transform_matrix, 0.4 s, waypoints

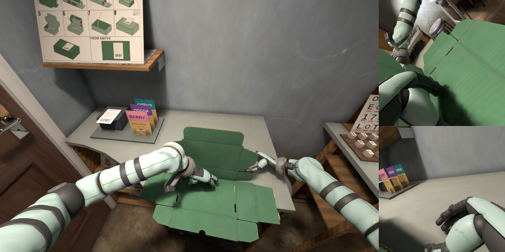R 548 -153 823, -24 85 -47, 96 27 0, 33, tips 13 17 105, 18 62 105, 4 62 106. L 442 15 817, 12 0 -99, -9 100 -1, 76, tips 13 5 105, 17 -84 105, 3 -83 106. Base. Head 8 34. Camera 153 10 1367, 74 11 -66, 14 -99 -2
right matrix: -0.127 0.962 -0.243 0.548 0.450 0.274 0.850 -0.153 0.884 -0.001 -0.468 0.823; gripper: 0.033; thumb: 0.013 0.017 0.105; index: 0.018 0.062 0.105; middle: 0.004 0.062 0.106
left matrix: -0.989 -0.090 0.116 0.442 -0.091 0.996 -0.001 0.015 -0.115 -0.011 -0.993 0.817; gripper: 0.076; thumb: 0.013 0.005 0.105; index: 0.017 -0.084 0.105; middle: 0.003 -0.083 0.106
base: 0.000 0.000 0.000
head: 0.138 0.590

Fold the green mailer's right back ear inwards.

right matrix: -0.126 0.962 -0.244 0.548 0.450 0.275 0.850 -0.153 0.884 -0.002 -0.468 0.823; thumb: 0.013 0.016 0.105; index: 0.018 0.061 0.105; middle: 0.004 0.062 0.105
left matrix: -0.988 -0.089 0.125 0.442 -0.091 0.996 -0.007 0.013 -0.123 -0.018 -0.992 0.803; middle: 0.003 -0.084 0.106
